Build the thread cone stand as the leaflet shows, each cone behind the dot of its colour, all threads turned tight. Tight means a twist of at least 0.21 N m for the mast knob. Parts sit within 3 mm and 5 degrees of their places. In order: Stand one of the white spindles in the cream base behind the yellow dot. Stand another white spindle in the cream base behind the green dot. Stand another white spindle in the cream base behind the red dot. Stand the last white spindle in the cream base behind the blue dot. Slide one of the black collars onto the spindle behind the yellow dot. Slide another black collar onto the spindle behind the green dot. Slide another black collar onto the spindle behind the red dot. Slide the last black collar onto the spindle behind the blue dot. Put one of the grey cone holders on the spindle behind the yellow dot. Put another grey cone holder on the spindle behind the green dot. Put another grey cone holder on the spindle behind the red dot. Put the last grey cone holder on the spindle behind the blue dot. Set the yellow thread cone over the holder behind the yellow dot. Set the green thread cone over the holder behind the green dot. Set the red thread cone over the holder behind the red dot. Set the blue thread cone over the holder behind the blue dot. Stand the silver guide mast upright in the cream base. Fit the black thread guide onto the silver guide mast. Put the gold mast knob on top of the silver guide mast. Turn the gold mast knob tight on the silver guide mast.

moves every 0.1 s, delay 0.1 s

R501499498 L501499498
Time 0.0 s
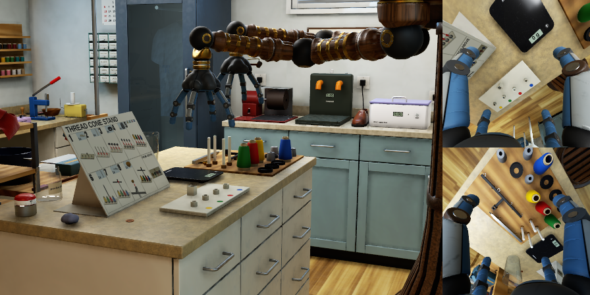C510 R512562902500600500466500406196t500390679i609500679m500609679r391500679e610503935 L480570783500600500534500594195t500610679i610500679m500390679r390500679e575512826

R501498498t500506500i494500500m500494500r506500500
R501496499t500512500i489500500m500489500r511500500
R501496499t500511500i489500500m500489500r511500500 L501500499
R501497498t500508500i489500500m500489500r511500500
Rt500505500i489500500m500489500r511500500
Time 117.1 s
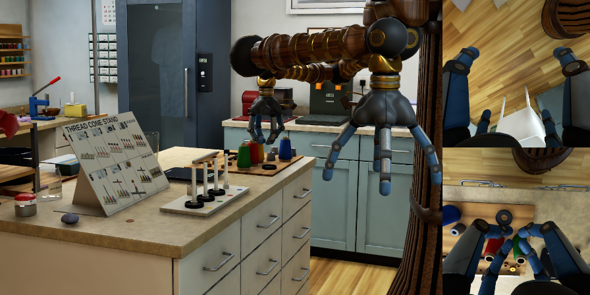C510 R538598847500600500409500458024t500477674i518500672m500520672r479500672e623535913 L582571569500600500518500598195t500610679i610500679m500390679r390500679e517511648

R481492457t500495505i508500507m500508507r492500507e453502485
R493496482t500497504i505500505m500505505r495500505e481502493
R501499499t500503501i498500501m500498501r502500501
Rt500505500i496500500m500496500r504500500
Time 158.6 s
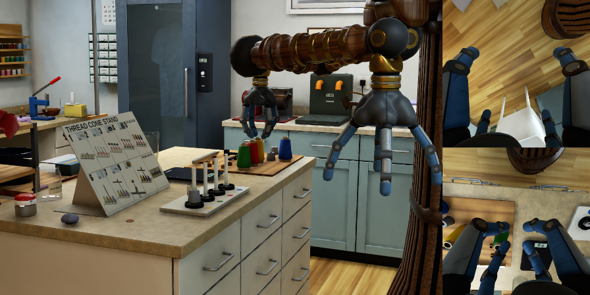C510 R534588838500600500410499455047t500467679i533500679m500533679r467500679e608525912 L582571568500600500518500598195t500610679i610500679m500390679r390500679e518511648

R528500560e559491512
R528500560501499500500
R528499559
R528499559
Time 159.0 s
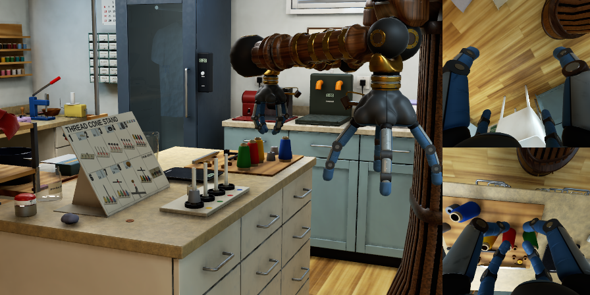C510 R546588865500600499411499454047t500467679i533500679m500533679r467500679e636522918 L582571569500600500518500598195t500610679i610500679m500390679r390500679e518511648

R528500559500499499500e547489499
R528500559
R528499558
R526499554501499500500
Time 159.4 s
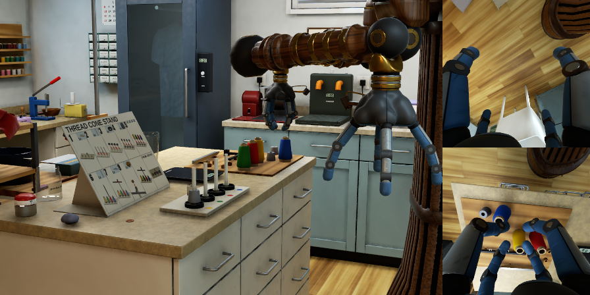C510 R558589891500600499412500453047t500467679i533500679m500533679r467500679e659518918 L582571569500600500518500598195t500610679i610500679m500390679r390500679e518511648

R523500547e525493495
R518506535
R512512524
R506514512
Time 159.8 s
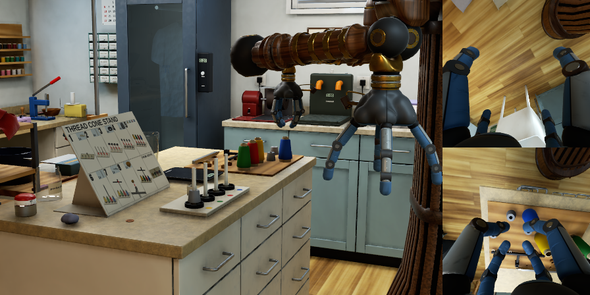C510 R568590912500600499412499452047t500467679i533500679m500533679r467500679e672517916 L582570569500600500518500598195t500610679i610500679m500390679r390500679e518511648

R502511503
R501506500
hold
hold
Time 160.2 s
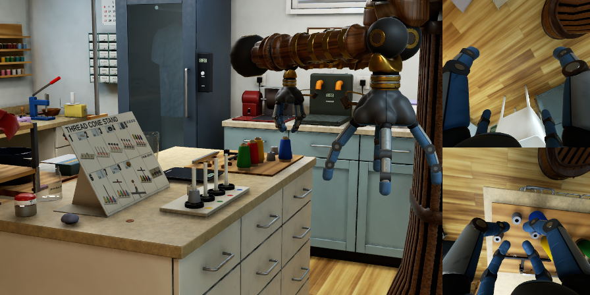C510 R569595916500600499412500452047t500467679i533500679m500533679r467500679e673519915 L582571569500600500518500598195t500610679i610500679m500390679r390500679e518511648

hold
hold
R500500499
R500500497
hold
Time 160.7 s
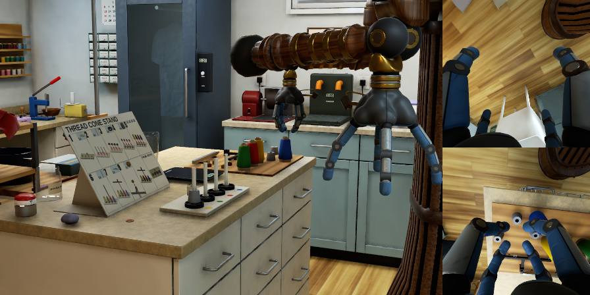C510 R569595916500600500412500452047t500467679i533500679m500533679r467500679e673519915 L582571569500600500518500598195t500610679i610500679m500390679r390500679e517511648

hold
hold
R501503499
R501509499
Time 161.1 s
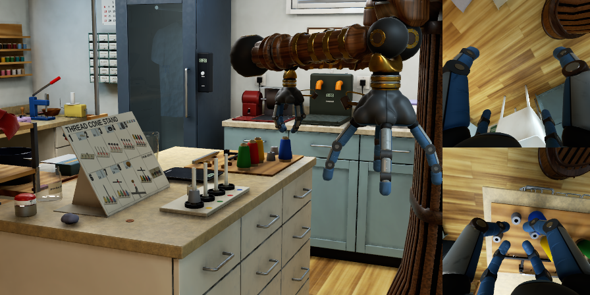C510 R569595915500600500412500452047t500467679i533500679m500533679r467500679e673520915 L582571569500600500518500598195t500610679i610500679m500390679r390500679e518511648

R500518498
R500526498e495511499
R501535498
R501538499
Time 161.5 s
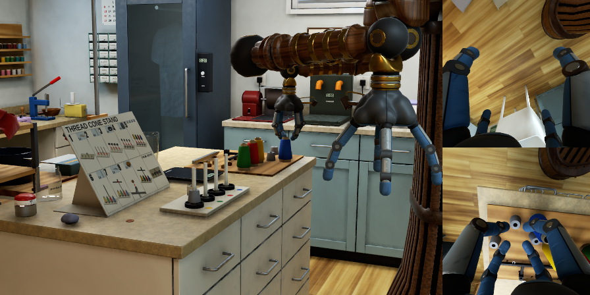C510 R569605915501600499412500452047t500467679i533500679m500533679r467500679e672523914 L582571569500600500518500598195t500610679i610500679m500390679r390500679e518511648

R501534499
R501527499
R501519500
R501511499
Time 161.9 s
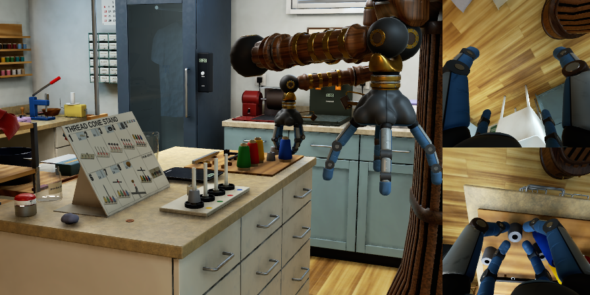C510 R569619914501600499412500452047t500467679i533500679m500533679r467500679e672532912 L582571569500600500518500598195t500610679i610500679m500390679r390500679e518511648

R501505499
hold
hold
Rt500503500i497500500m500498500r502500500
Rt500505500i495500500m500495500r504500500
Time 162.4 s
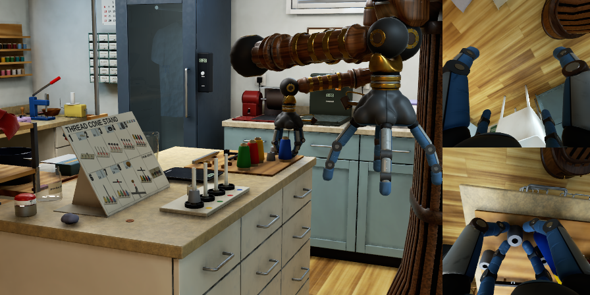C510 R569621914500600499412500452047t500467679i533500679m500533679r467500679e671534912 L582571569500600500518500598195t500610679i610500679m500390679r390500679e518511648

Rt500505500i495500500r504500500
Rt500505500i494500500m500495500r505500500
Rt500505500i494500500m500495500r505500500
Rt500505500i494500500m500495500r505500500
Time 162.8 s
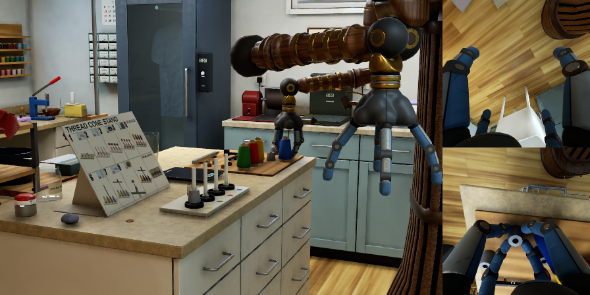C510 R569621914500600500412500452035t500474679i526500679m500528679r472500679e672534912 L582571569500600500518500598195t500610679i610500679m500390679r390500679e518511648

Rt500506500i494500500m500495500r505500500
Rt500503498i494500497m500495498r505500498
Rt500508495i488500493m500489494r511500494
Rt500512493i482500489m500482490r518500490
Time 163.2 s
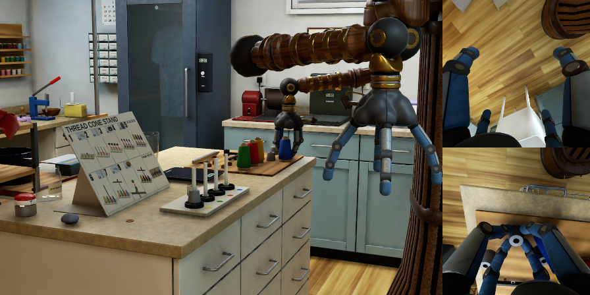C510 R569621914500600500412500452031t500476680i524500680m500526680r474500680e672534912 L582571569500600500518500598195t500610679i610500679m500390679r390500679e518511648

Rt500512493
hold
Rt500511494
hold
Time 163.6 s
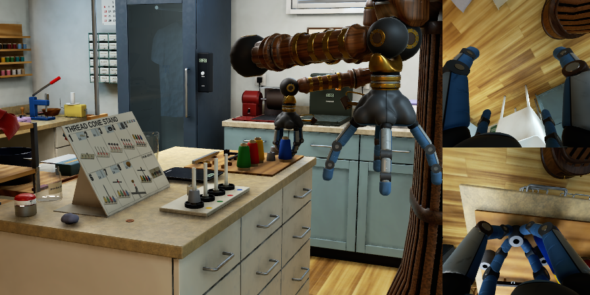C510 R569621914500600500412500452029t500477678i523500679m500525679r475500679e671534912 L582571569500600500518500598195t500610679i610500679m500390679r390500679e518511648

hold
R501494500
R501486500
R501475499e499484505
R500466499
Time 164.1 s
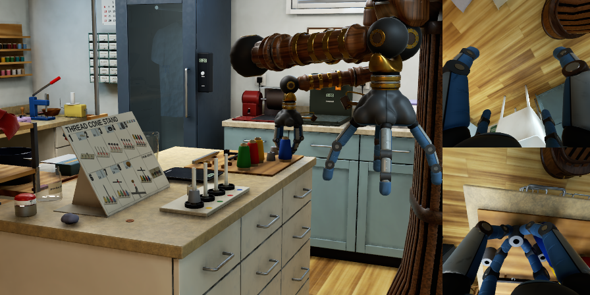C510 R569617914500600499412500452029t500477678i523500679m500525679r475500679e672532912 L582571569500600500518500598195t500610679i610500679m500390679r390500679e518511648

R500460499
R500458497
R496459491
R492463482e489481507
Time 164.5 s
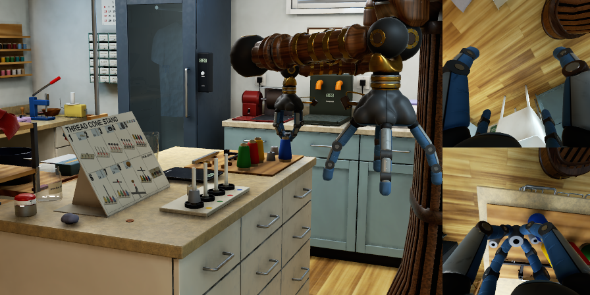C510 R568600913500600500412500452029t500477678i523500679m500525679r475500679e673524914 L582571569500600500518500598195t500610679i610500679m500390679r390500679e518511648

R485472469e480486508
R479480457500501500500e471493508
R475489448
R473494444500501500500
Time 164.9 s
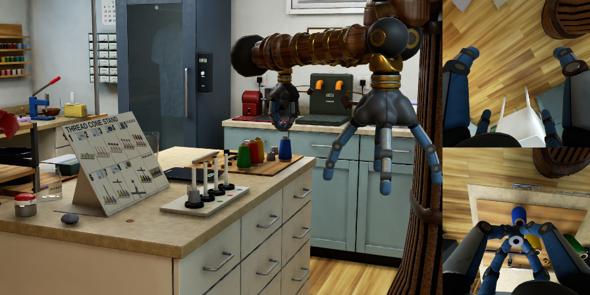C510 R561589898500600500412500453029t500477678i523500679m500525679r475500679e665518917 L582571569500600500518500598195t500610679i610500679m500390679r390500679e518511648

R472496442
R472497442499501500500e447505503
R473497442e445503501
R473496443499501500500e441504497
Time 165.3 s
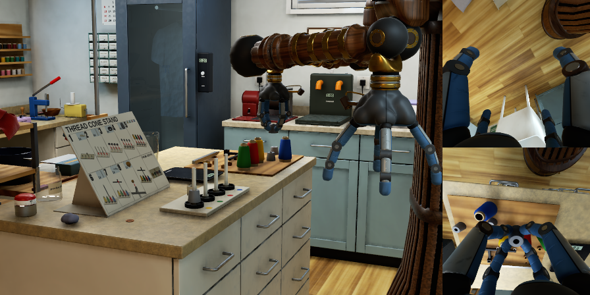C510 R548587873500600501411501454029t500477678i523500679m500525679r475500679e644520919 L582571569500600500518500598195t500610679i610500679m500390679r390500679e518511648

R473496443e439506493
R473496442e438505489
R473496442499501501500e438505485
R472497443e437504480
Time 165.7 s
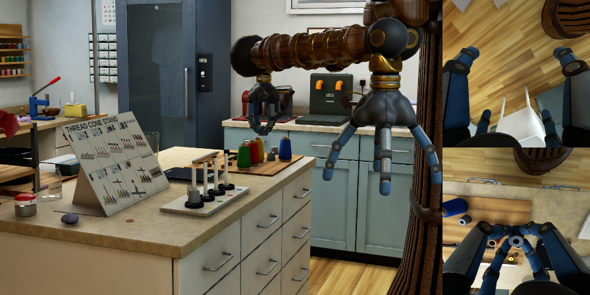C510 R536586847501600500410501455029t500477678i523500679m500525679r475500679e618521916 L582571569500600500518500598195t500610679i610500679m500390679r390500679e518511648

R472497443e438505476
R473496443e439502472
R473496443499501501500
R473496444
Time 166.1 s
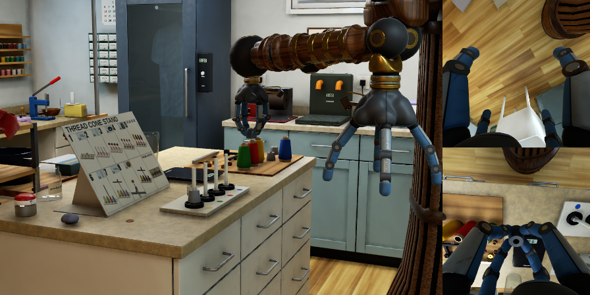C510 R523585821501600500410501456029t500477678i523500679m500525679r475500679e590522905 L582571568500600500518500598195t500610679i610500679m500390679r390500679e518511648

R473496444500501500500e446500461
R473496444500501501500t500510495m500483490r518499490e448497457
R473496444499501501500e453497455
R473497444499501501500e457498453
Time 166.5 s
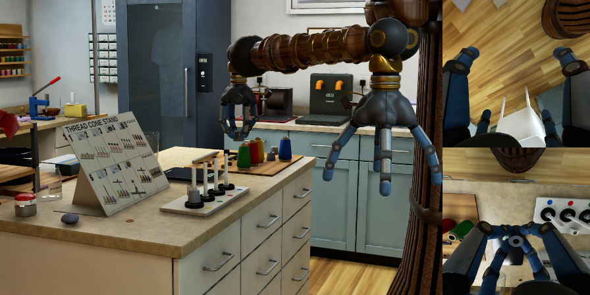C510 R511583795501600501409501458029t500477678i523500679m500525678r475500678e566522887 L582571568500600500518500598195t500610679i610500679m500390679r390500679e518511648

R473496444e460497451
R473496444e463497448
R473496444499501501500e467496447
R473496445e471495446
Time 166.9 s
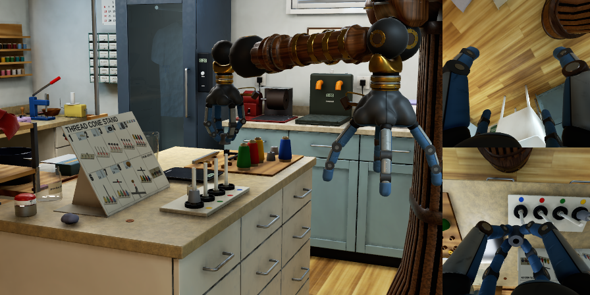C510 R499582769501600500409501459029t500476678i523500679m500525678r475500678e547520865 L582571568500600500518500598195t500610679i610500679m500390679r390500679e518511648

R472496445499501502500e474495443
R472496446e478494443
R475496450m499484492r517500491e482493445
R479498457500501502500e487495450
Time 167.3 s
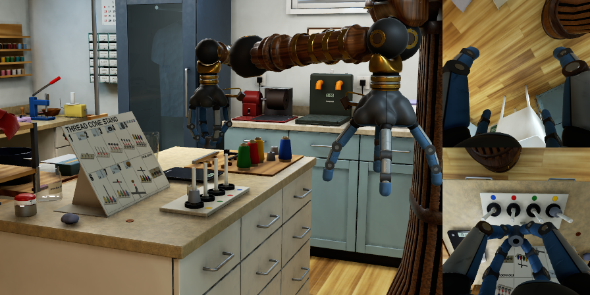C510 R487580744501600500408501461029t500476679i523500679m500525678r475500678e536517840 L582571568500600500518500598195t500610679i610500679m500390679r390500679e518511648

R484504469e492499461
R489510481e496503474
R495512492499500501500e499506487
R499511499
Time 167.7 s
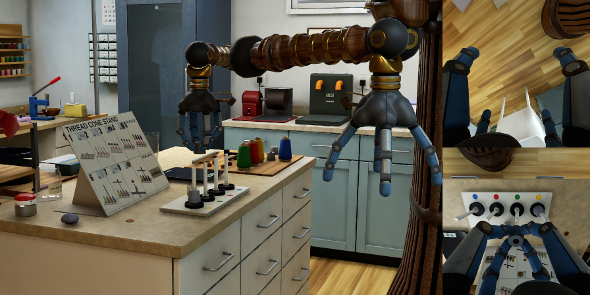C510 R480583731501600501408501462029t500476678i523500679m500525678r475500678e532516822 L582571568500600500518500598195t500610679i610500679m500390679r390500679e518511648

R500507502
R501502502499500501500
hold
hold
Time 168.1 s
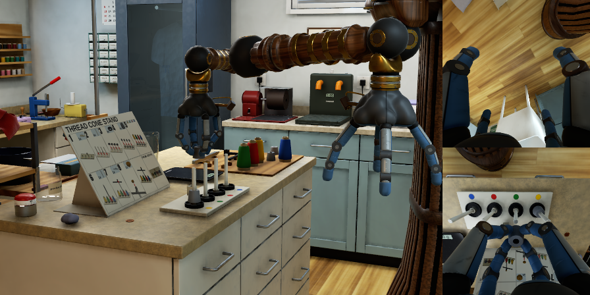C510 R480586731500600500408500462029t500476678i523500679m500525678r475500678e532518822 L582571568500600500518500598195t500610679i610500679m500390679r390500679e518511648

hold
hold
R501499502
R501499503
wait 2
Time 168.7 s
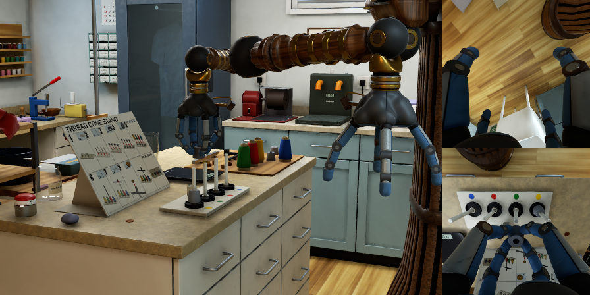C510 R480586731500600500408500462029t500476678i523500679m500525678r475500678e532518822 L582571568500600500518500598195t500610679i610500679m500390679r390500679e518511648

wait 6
R506500499
R510501498
R513503496
R513505496
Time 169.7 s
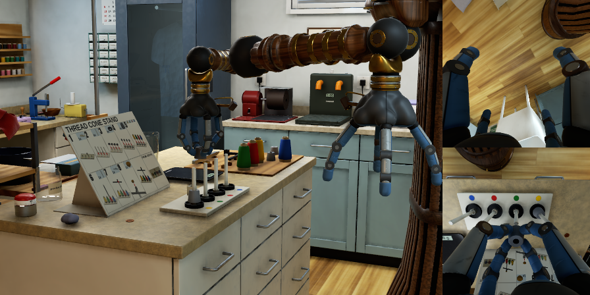C510 R482586731500600500408500461029t500476678i523500679m500525678r475500678e533519823 L582571568500600500518500598195t500610679i610500679m500390679r390500679e518511648

R509507497
R504508500
R502509501
R501511501
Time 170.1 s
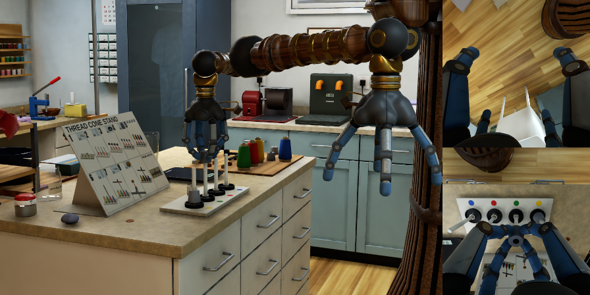C510 R485590729500600500408500461029t500476678i523500679m500525678r475500678e533521823 L582571568500600500518500598195t500610679i610500679m500390679r390500679e518511648

R501518501e500506494
R502525500
R502532500
R502537500
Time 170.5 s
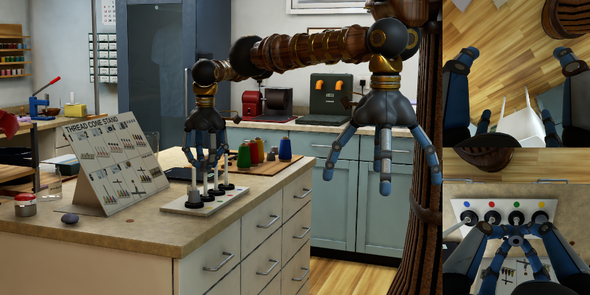C510 R485600729501600500408500462029t500476678i523500679m500525678r475500678e534527822 L582571568500600500518500598195t500610679i610500679m500390679r390500679e518511648

R501533501
R502526501e502511494
R502517501m500485493
R502510501
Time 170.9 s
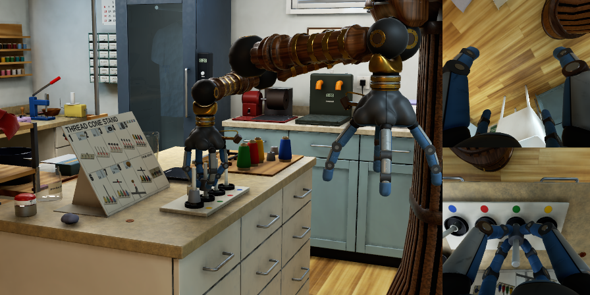C510 R485613729501600500408501461029t500476678i523500679m500525678r475500678e536532820 L582571568500600500518500598195t500610679i610500679m500390679r390500679e518511648

R502504501
R501500501
hold
hold
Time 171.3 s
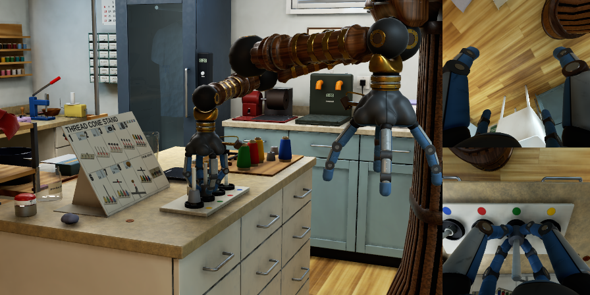C510 R485616729500600500408500462030t500476679i524500679m500525679r475500679e536533820 L582571568500600500518500598195t500610679i610500679m500390679r390500679e518511648

Rt500506498i491500496m500492497r509499496
Rt500501500i499500500m500499500r501500500
Rt500499500i501500500m500501500r499500500
Rt500498499i501500499m500501499r499500499
Rt500498499i502500499m500502499r498500499
Rt500497500i502500500m500503500r498500500
Rt500493500i508500500m500507500r493500500
Ri507500500m500505500r495500500
Rt500496500
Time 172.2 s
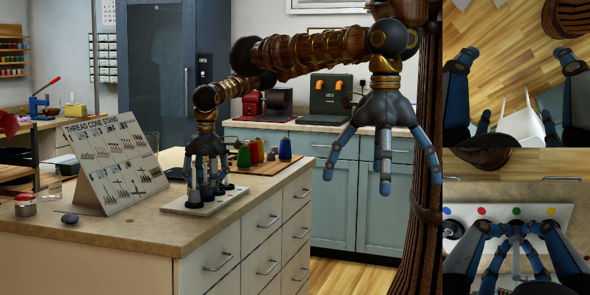C510 R485616729500600500408500462040t500471679i528500679m500530678r471500678e536533820 L582571568500600500518500598195t500610679i610500679m500390679r390500679e518511648

hold
R501496501
R501491501
R501481501
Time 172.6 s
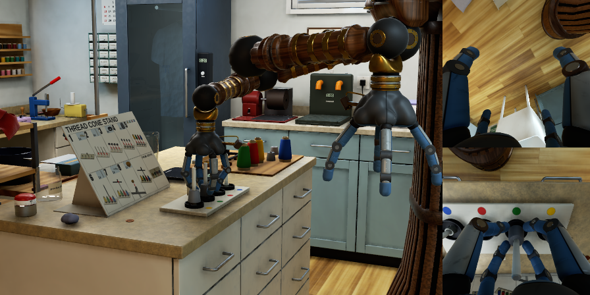C510 R485615729500600500408500462047t500467679i533500679m500533678r467500678e536533821 L582571568500600500518500598195t500610679i610500679m500390679r390500679e518511648

R501470501
R502460501e494479500
R502454502e493475499
R503457508e496480505
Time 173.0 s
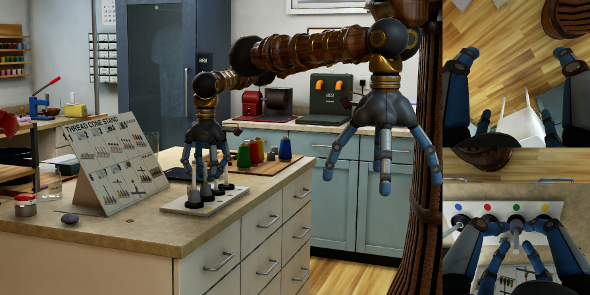C510 R485603729500600500408500462047t500467679i533500679m500533678r467500678e534527822 L582571568500600500518500598195t500610679i610500679m500390679r390500679e518511648

R507467517e499486514
R512480530e503493526
R516491543e509500539
R519498553e514504547
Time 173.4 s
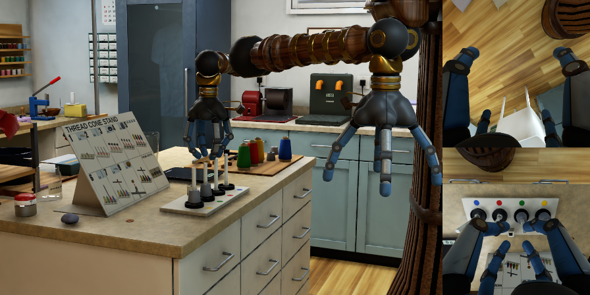C510 R488589736500600500408499462047t500467679i533500679m500533678r467500678e534521831 L582571568500600500518500598195t500610679i610500679m500390679r390500679e518511648

R521500559e519506552
R522500562e523506553
R522500562e526505551
R523500562e530503551
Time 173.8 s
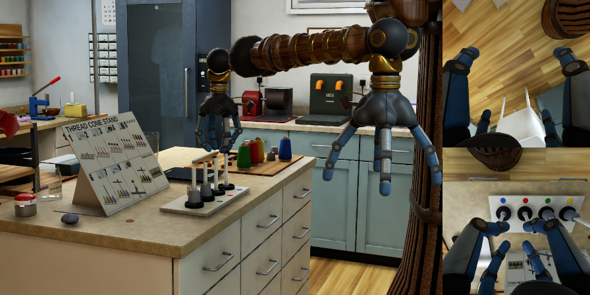C510 R496588761499600499408499462047t500467679i533500679m500533678r467500678e543523855 L582571568500600500518500598195t500610679i610500679m500390679r390500679e518511648

R523500562e533502549
R522500563e536501547
R522500563e539501545
R523500563e541501541
